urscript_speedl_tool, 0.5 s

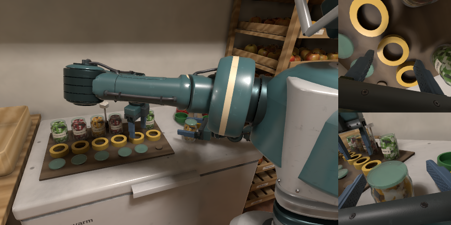R 90 449 764, -92 11 38, 38 0 92, 110. L -106 449 714, 0 100 0, 41 -1 91, 73. Base. Camera 506, 2 45 89, 100 -5 0

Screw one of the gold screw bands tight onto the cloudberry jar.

speedl(in_tool([-0.007, -0.001, -0.004, 0.00, 0.00, 0.00]), a=5) # right
rq_move(79) # right
speedl(in_tool([0.008, -0.007, 0.018, 0.00, 0.00, -0.02]), a=5) # left
rq_move(86) # left
set_base([0.000, 0.000, 0.000])
